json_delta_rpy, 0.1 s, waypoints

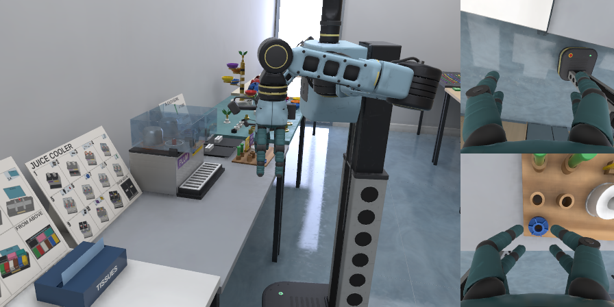R 244 -451 77, -1 1 -100, -20 -98 -1, 40, tips 19 -28 131, 19 28 131, -19 28 131, -19 -28 131. L 235 527 378, 0 0 -100, 0 -100 0, 112, tips 19 66 131, 19 -66 131, -19 -66 131, -19 66 131. Base. Camera 259 1354 677, 7 -94 -33, -100 -8 2

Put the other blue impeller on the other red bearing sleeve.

{"right": {"position": {"x": -3.6, "y": -0.8, "z": -4.3}, "rotation": {"roll": -0.2, "pitch": -0.1, "yaw": 0.0}, "thumb": {"thumb_x": 0.0, "thumb_y": 1.2, "thumb_z": -0.7}, "index": {"index_x": 0.0, "index_y": -0.2, "index_z": 0.1}, "middle": {"middle_x": 0.0, "middle_y": 0.2, "middle_z": -0.1}, "ring": {"ring_x": 0.0, "ring_y": 0.2, "ring_z": 0.0}}, "left": {"position": {"x": 0.5, "y": 0.8, "z": -0.5}}, "base": {"forward": -0.3, "left": -0.2, "turn_left": 0.0}}
